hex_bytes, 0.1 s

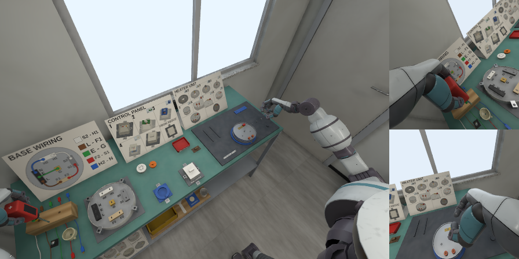R 453 801 784, -64 76 -11, -16 0 99, 6, tips 24 40 133, 27 77 135, 9 55 93. L -603 710 179, 3 100 0, 22 0 -98, 35, tips 30 -29 154, 29 -86 155, 6 -82 153. Base. Camera 1034, 3 78 63, 100 -3 0

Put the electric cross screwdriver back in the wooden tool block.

800800800800800800F3B800800800800800800800800800800800800800800800D45800800800800800800800800800800800800
